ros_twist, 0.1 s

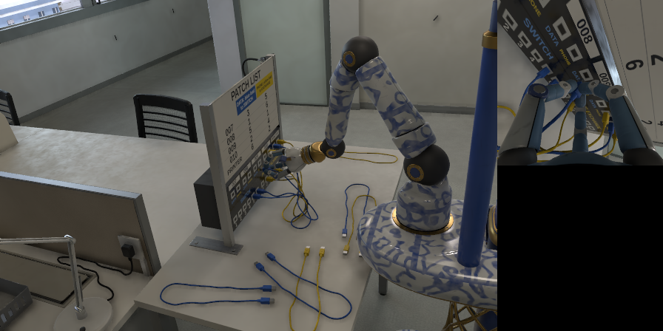R 574 -131 183, 92 2 -39, 23 -85 48, 7, tips 0 -14 145, 5 3 141, -12 8 145. Base. Camera -5 1121 938, 41 -78 -47, -91 -40 -12

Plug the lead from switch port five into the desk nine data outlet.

twist: {linear: {x: 0.039, y: 0.001, z: -0.001}, angular: {x: 0.03, y: 0.03, z: 0.00}}
gripper: {position: 0.000}
thumb: {thumb_x: 0.000, thumb_y: 0.000, thumb_z: 0.000}
index: {index_x: 0.000, index_y: 0.000, index_z: 0.000}
middle: {middle_x: 0.000, middle_y: 0.000, middle_z: 0.000}
cmd_vel: {linear: {x: 0.000, y: 0.000}, angular: {z: 0.00}}
